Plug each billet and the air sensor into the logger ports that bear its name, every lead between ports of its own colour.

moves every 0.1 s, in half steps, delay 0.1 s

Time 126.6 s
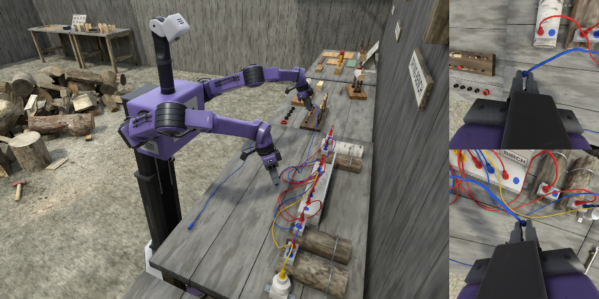C532 R555670463536592484501482402011e464589441 L627662616545589504456526414011e536597564

R586506491515522465500 L561500426464468483500
R586514491515522465500 L561508426464468481500
R587532493515522465500 L561524426466468480500
R585548494514522468500e543548521 L561542426466470482500
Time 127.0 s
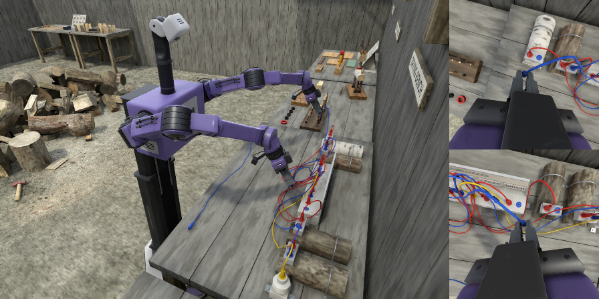C532 R569671462551585486486492401011e468593443 L637663604554584496474512404011e537601563

R572574494510516475500 L554572437474476486500
R557594495509512482500 L544594449480482490500
R535602498 L529604467489490493500
R519596500 L513598483
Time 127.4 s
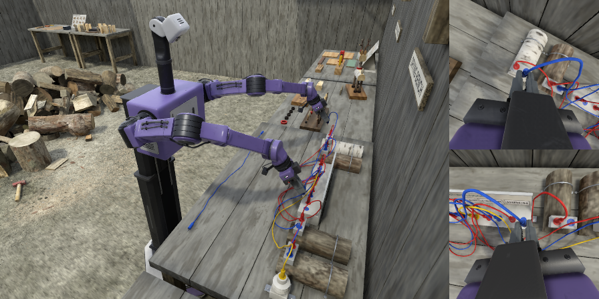C532 R580684461559580486478500403011e475603447 L645676595560580492486500401011e540609562

R505578502e518546511 L504580494
R499558503499500498500 L498560501
R496536501 L498536501
R498518501 L498518501
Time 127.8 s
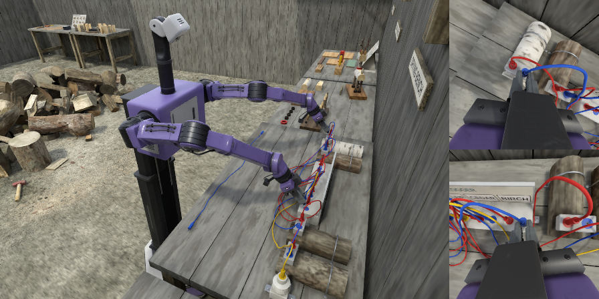C532 R580695461560579486477500403011e478609448 L645687594561579492487500401011e541615564

hold
hold
hold
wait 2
R509502501 L508502493
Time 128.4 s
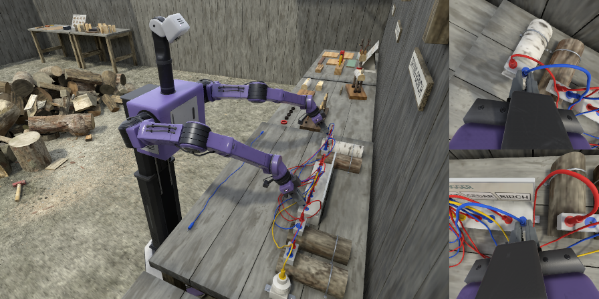C532 R580696461560579486477500403011e478609449 L645688595561579492487500401011e541616564

R518504504 L517504488
R522506503 L519506487
R520508502 L516508490
R511508502 L509510497
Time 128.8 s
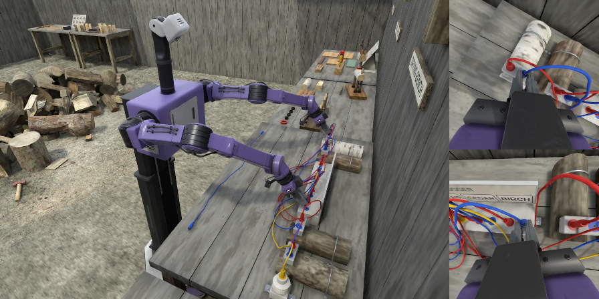C532 R583697461560579486477500403011e480612450 L648689593561579492487500401011e542618565

R505512502 L504510499
R500516500 L502514499
R499518498 L499518498
R500516500 L500518500
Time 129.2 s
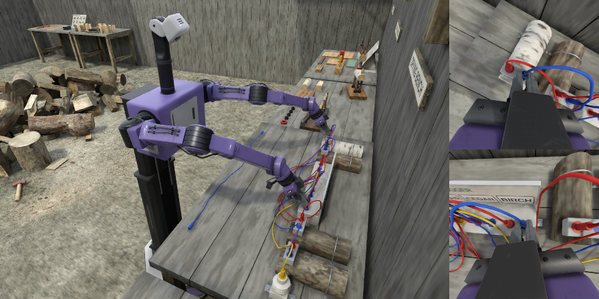C532 R584699461560579486477500403011e480614451 L649690593561579492487500401011e542619566

R500512500501500502500
L500510500499500503500
hold
hold
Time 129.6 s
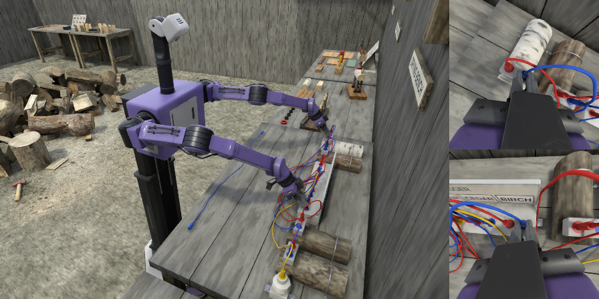C532 R584699461560579486477500403011e481614451 L648691593561579492487500401011e542620566

hold
R500514500 L502512499501500504500
R502522499501498504500 L501518497
R502530499502486506500
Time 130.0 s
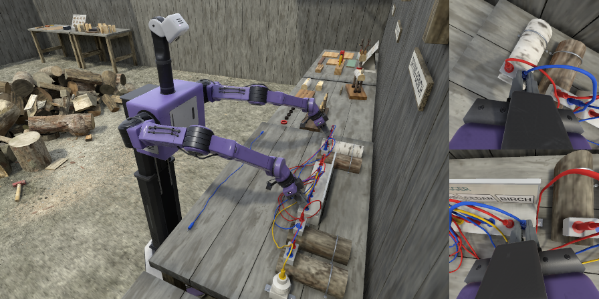C532 R584700461560579487478500402011e481615452 L648691593561579492487500401011e543620566

R502536499501476508500 L501518497
R502536499500488506500 L504526499500500506500
R502534499500508506500 L504534499501500508500
R502530499502518506500 L504536499
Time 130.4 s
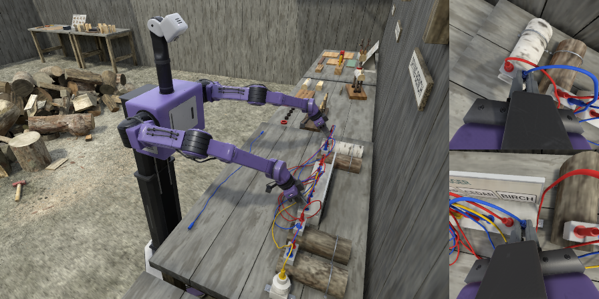C532 R584701461561579490484500401011e481617451 L648692592561579492487500401011e543622567

hold
hold
hold
R502524499500502506500
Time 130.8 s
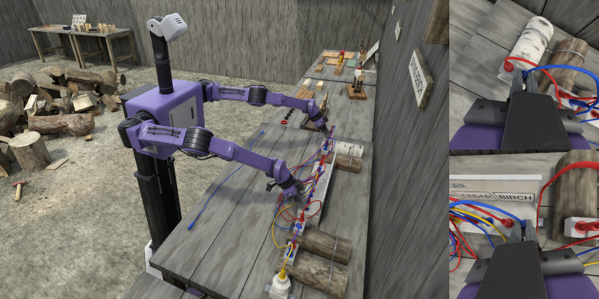C532 R584701461560579487478501402011e481617452 L648693593561579492487500401011e543622567

hold
hold
hold
R502514499499500504500 L502516499499500504500
R500506500500500500500e495494493 L502506499500500500500
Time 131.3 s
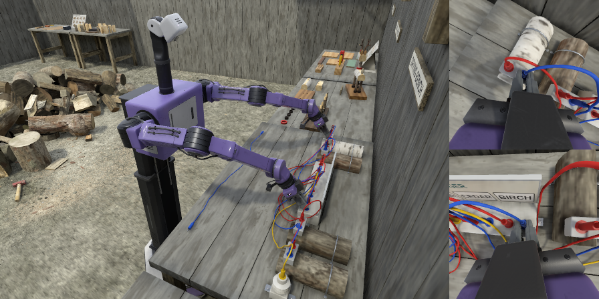C532 R584701462560579487477500403011e481616453 L648693593561579492487500401011e543622567

R500500500e495492491 L499500498
R500496500499500498500 L499496498499500498500
L499494498
hold
